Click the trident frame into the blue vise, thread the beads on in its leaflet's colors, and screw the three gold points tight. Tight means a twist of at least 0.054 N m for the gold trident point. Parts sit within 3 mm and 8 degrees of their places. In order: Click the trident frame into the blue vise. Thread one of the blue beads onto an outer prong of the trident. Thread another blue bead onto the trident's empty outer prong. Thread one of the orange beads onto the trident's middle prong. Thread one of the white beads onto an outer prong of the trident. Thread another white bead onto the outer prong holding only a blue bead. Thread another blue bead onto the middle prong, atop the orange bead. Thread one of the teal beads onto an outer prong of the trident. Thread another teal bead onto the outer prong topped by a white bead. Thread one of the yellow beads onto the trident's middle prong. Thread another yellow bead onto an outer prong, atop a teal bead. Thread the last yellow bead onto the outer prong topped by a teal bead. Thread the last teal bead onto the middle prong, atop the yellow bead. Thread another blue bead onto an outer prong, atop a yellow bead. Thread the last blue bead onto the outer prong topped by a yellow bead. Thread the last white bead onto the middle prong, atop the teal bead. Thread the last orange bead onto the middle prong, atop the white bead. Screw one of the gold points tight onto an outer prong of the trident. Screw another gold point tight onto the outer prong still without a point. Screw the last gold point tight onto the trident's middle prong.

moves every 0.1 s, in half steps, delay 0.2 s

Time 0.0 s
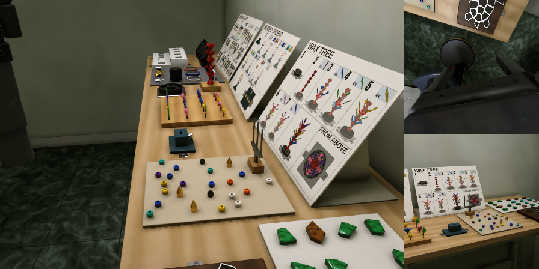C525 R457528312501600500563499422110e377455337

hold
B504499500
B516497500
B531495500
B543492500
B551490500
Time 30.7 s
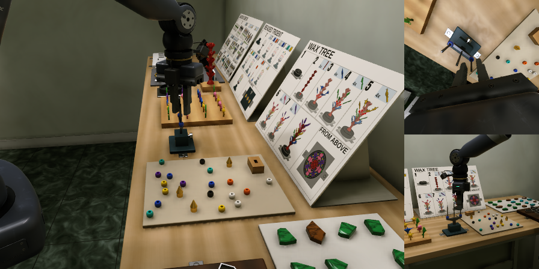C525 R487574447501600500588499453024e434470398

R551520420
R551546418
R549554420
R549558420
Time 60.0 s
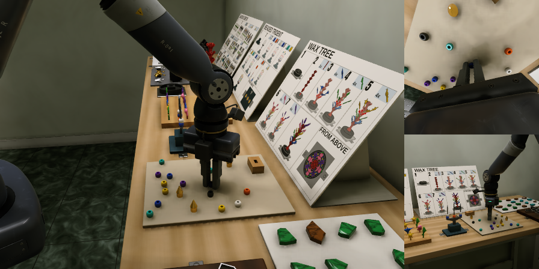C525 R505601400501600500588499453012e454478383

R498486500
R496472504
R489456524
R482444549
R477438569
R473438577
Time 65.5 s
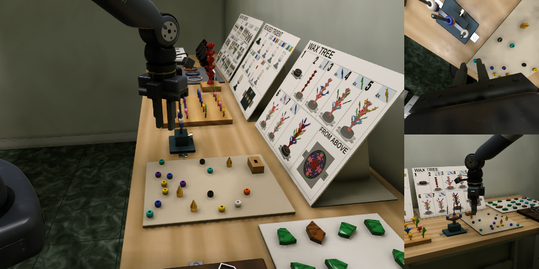C525 R477583432501600501588499453024e431466392

R493540486
R498528494
R500514498
hold
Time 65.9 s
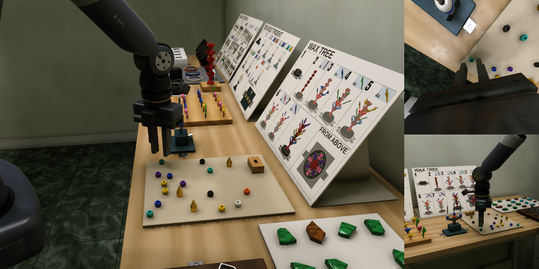C525 R475595426501600501588499453024e435469394

hold
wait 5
R498508500
R498518500
R500520500
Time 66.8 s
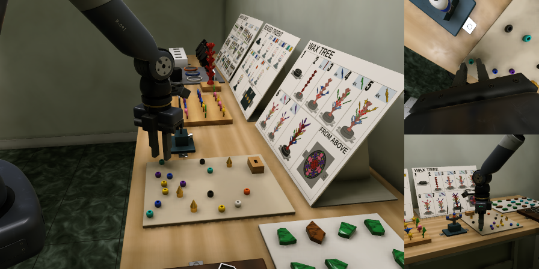C525 R475597426501600501588499453024e436470395

R500518498
R500510498
hold
hold
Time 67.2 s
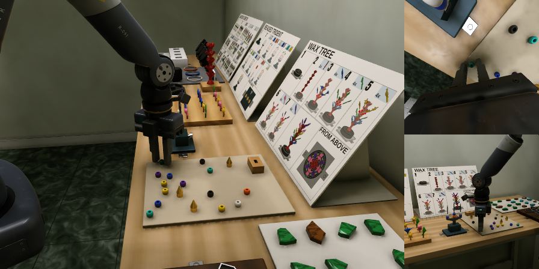C525 R475601426501600501588499453024e439472397

R500498498500500500476
hold
hold
hold
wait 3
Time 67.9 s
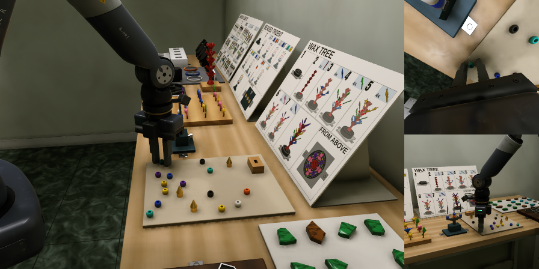C525 R475602426501600500588499453023e439472397

hold
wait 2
R498488500
R500474502
R502454510
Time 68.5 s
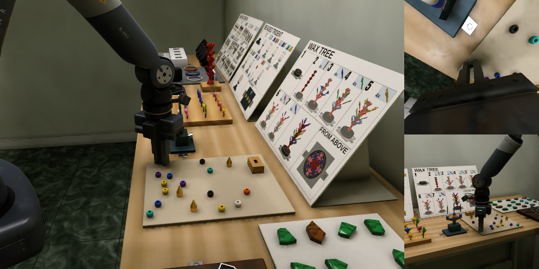C525 R475602426501600500588499453012e439472397

R507436522
R509424536
R512418544
R512414548
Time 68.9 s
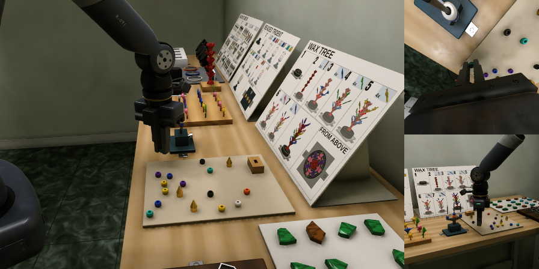C525 R476592429501600501589499453012e434468394

R514414549
R514420555
R516430561
R521454573
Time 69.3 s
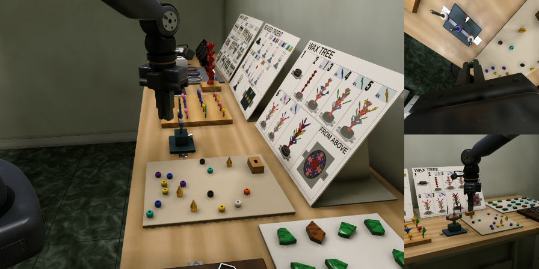C525 R478573439501600500588499453012e428465393

R523480581
R519504573
R514516553
R507520530
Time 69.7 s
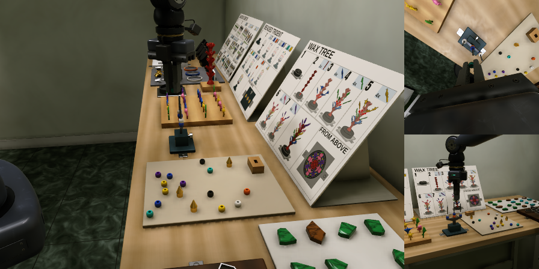C525 R482563455501600500589499453012e430468399

R504520510
R502512500
hold
hold
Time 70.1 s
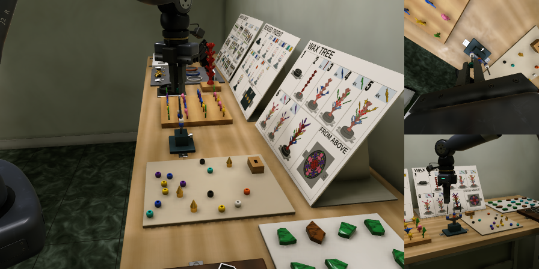C525 R485567463501600500589499453012e433473405

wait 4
R498498496
hold
hold
hold
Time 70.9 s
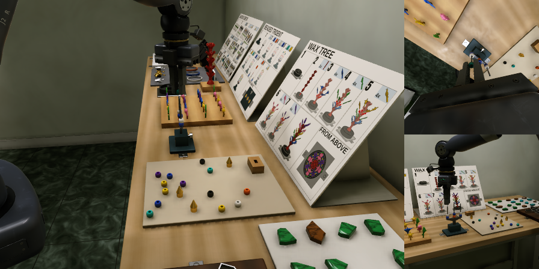C525 R484568463501600501588499453012e434473405

R500504498
R500510498
R500514498
R500520498
R500532498
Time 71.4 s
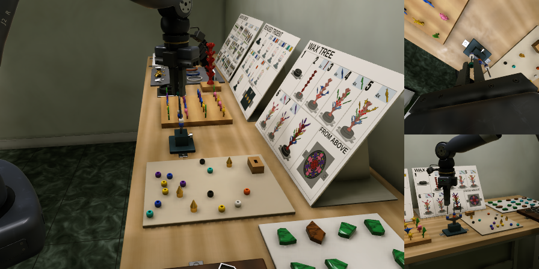C525 R485569463501600500588500453012e434474406

R500542498
R500536498
R500524498500500500512
R498512498
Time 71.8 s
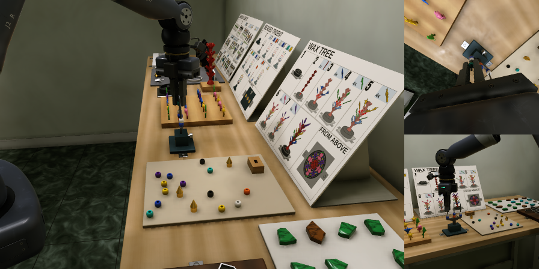C525 R485577463501600500588500453012e436476408

hold
hold
hold
R500498498
hold
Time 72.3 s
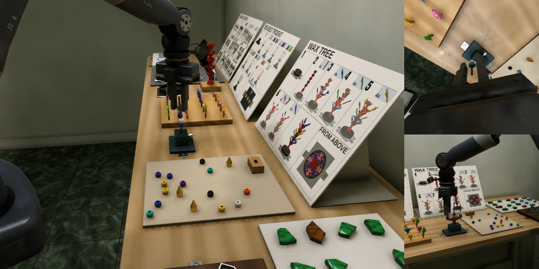C525 R485579463501600500588499453024e436477409

hold
R500486498
R500470498
R500444496
R504426488
R514434457
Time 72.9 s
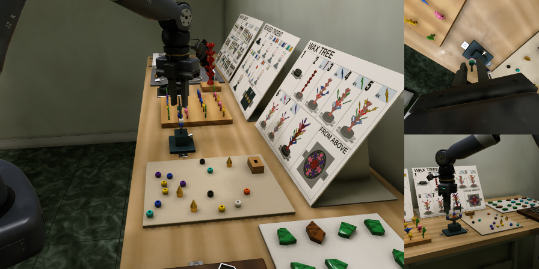C525 R485575463501600500588500453024e436476408

R527456427
R535488411
R536518409
R535544413
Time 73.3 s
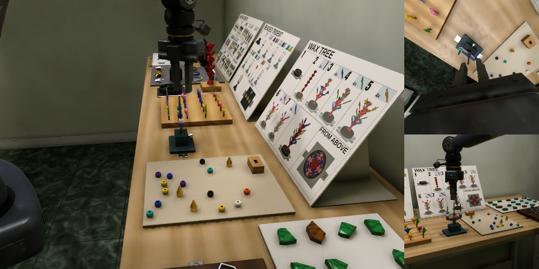C525 R489563452501600501588499453024e433470400

R533560419
R531568423
R529568425
R527568427
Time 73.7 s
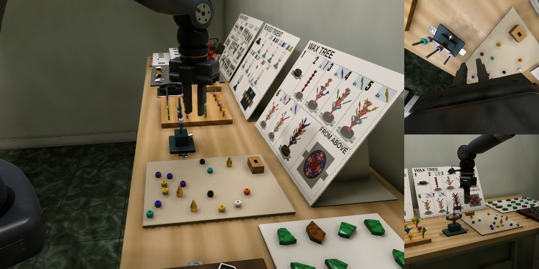C525 R497574434501600501588500453024e438469393

R525564431
R522558445
R515548461
R505540480
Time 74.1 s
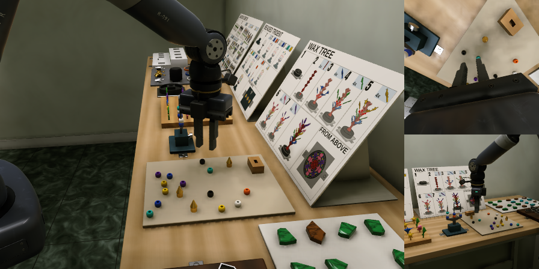C525 R503589418501600500588500453024e446473390

R502528492
R500514498
hold
hold
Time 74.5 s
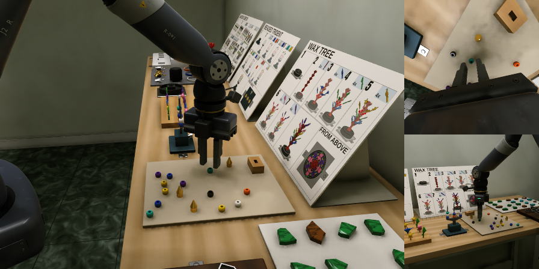C525 R505597415501600500589499453024e451477389

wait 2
R498508500
R498516500
R498520500
R500518500
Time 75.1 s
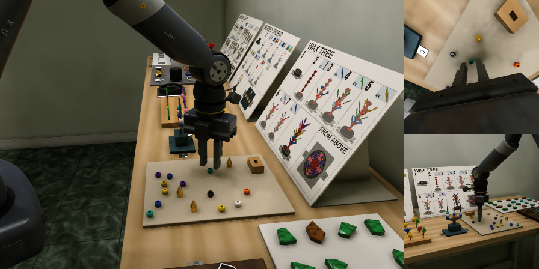C525 R505598415501600500588499453024e452478390

R500510498
hold
hold
R498498500502500500476
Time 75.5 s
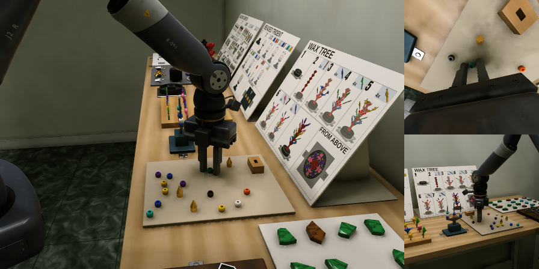C525 R505602415501600500588499453024e454480390

hold
hold
hold
hold
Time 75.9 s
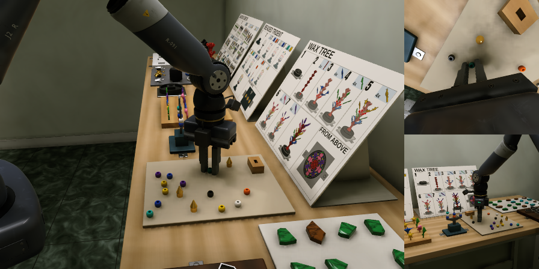C525 R505601415501600501589500453013e454480390

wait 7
R498488500
R498476502
R490456512
R483440527
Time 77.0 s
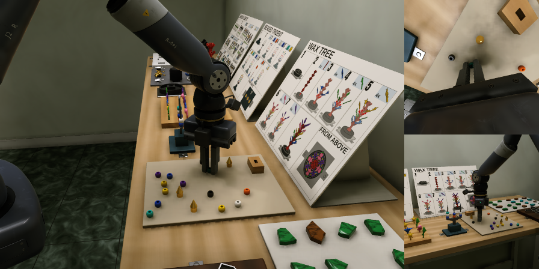C525 R505601415501600501588500453012e453479390

R474428541
R470426551
R468422555
R468424555
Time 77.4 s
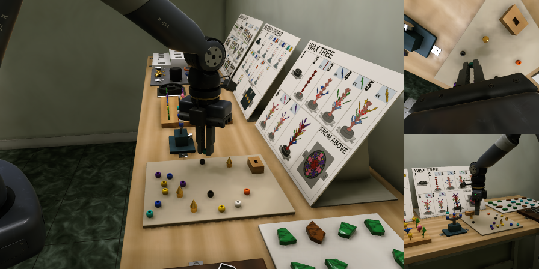C525 R501589421501600501588499453012e446474390

R466428559
R462438562
R462458563
R464478561500500500500
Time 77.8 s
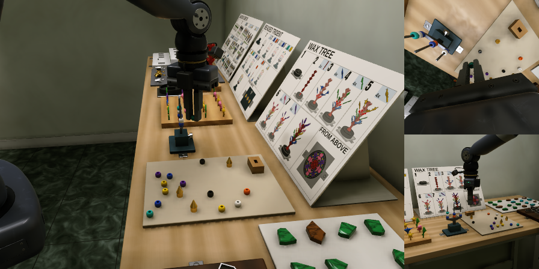C525 R494572434501600501588499453012e436468392

R476498541
R487508521
R494506506
R498502502
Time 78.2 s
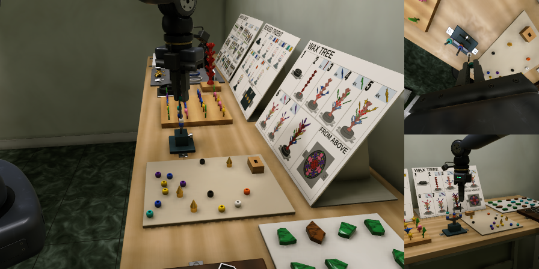C525 R487567446501600500588499453012e432468396

hold
hold
R500504496
R500508496
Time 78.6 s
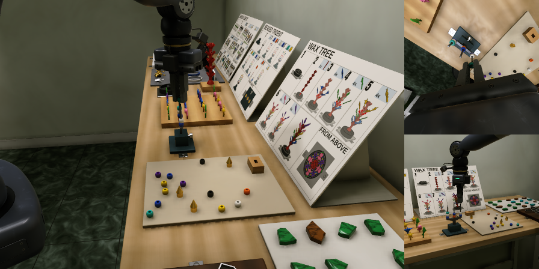C525 R486568447501600501588499453012e432468397

R500514496
R500520498
R500532498
R500542498
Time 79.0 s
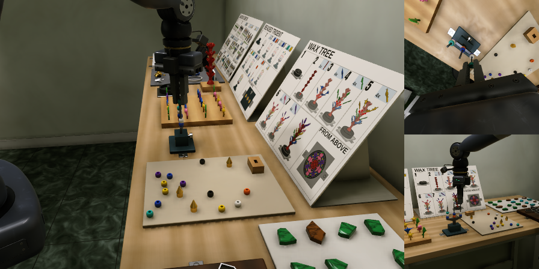C525 R486570447501600501588499453012e433469397

R500536498
R500524498500500500512
R500510498
hold
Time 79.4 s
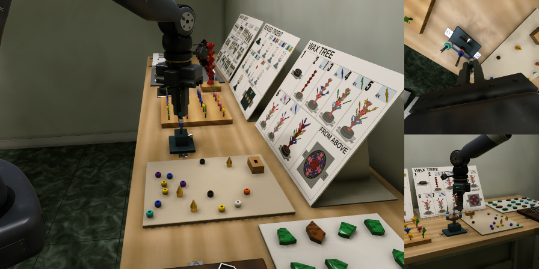C525 R487578447501600501588500453012e435471399

R498500498
hold
hold
hold
R500486498
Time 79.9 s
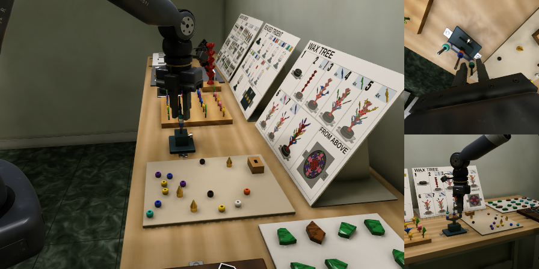C525 R487579447501600501588499453024e436472400

R500472498
R498452492
R495442480
R490474448
R485516419
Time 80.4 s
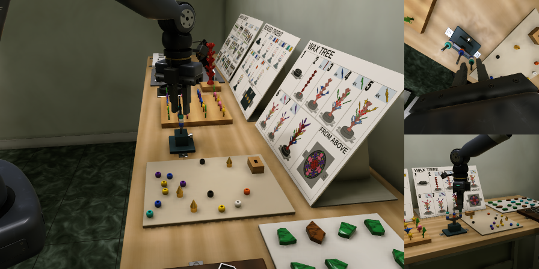C525 R486574447501600501588499453024e434470398

R484540409
R482548409
R483550411
R482550409
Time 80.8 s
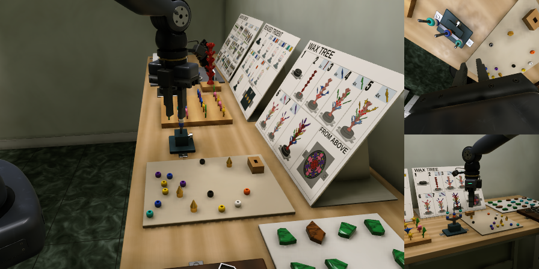C525 R484575432501600501588499453024e431465390

R485550411
R485548415
R487544434
R490540454
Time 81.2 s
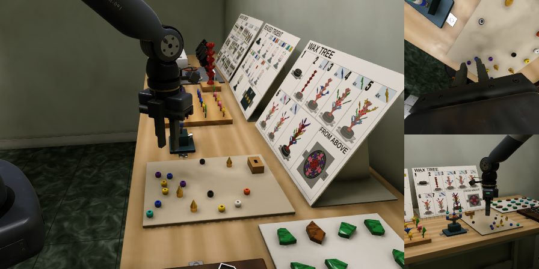C525 R481586412501600501588499453024e433464384

R495536476
R498528492
R498514498
hold
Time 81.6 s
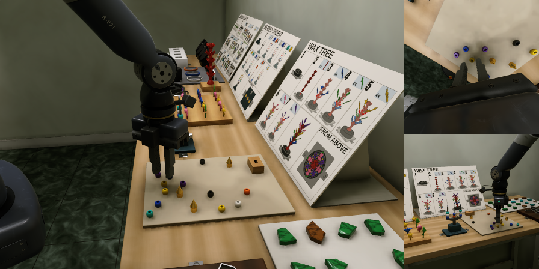C525 R479595402501600501588499453024e437466382

hold
R500508500
R500518498
R500520498
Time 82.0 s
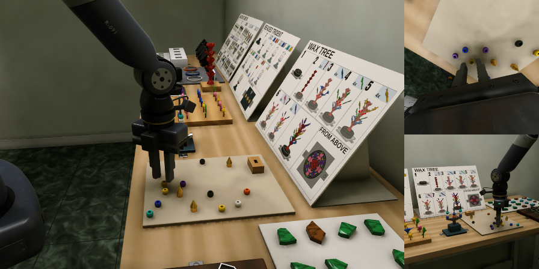C525 R479597402501600500588499453024e439466383

R500518498
R500510500
hold
hold
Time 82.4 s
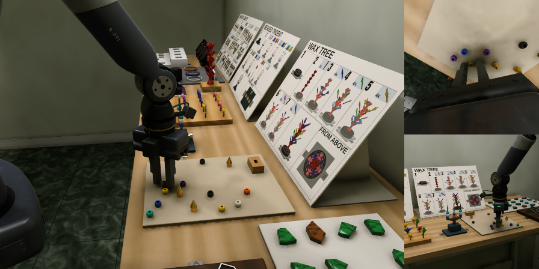C525 R479601402501600500588499453024e442469384

R500500498500500500476
hold
hold
R498498500
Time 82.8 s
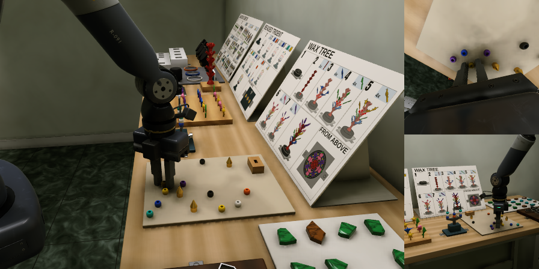C525 R479602402501600500588499453016e442469384

hold
hold
hold
R500488500
R500474504
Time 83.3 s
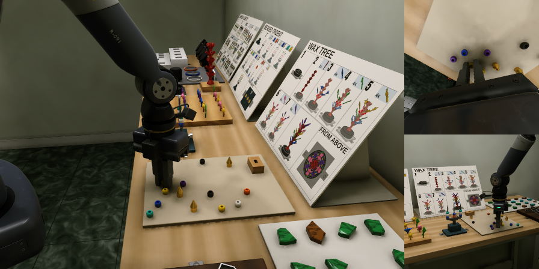C525 R479602402501600500588499453012e442469384

R503458522
R506444544
R508438564
R509438576
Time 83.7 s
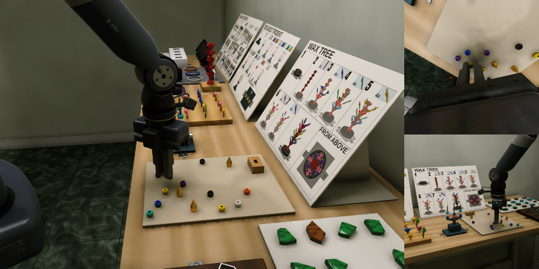C525 R479595405501600500588499453012e438467384

R511438580
R511436580
R511436580
R509438580
